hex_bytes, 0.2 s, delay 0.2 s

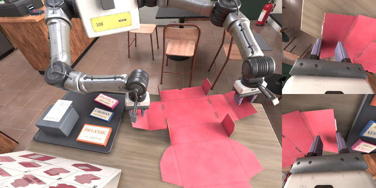R -64 520 388, -14 99 -1, -99 -14 -7, 42. L 411 520 429, 13 99 1, -99 13 -9, 41. Camera 1434, -6 72 69, 100 8 0

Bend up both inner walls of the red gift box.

803915933A617E67E49268076EF93158A7FB7EF93C
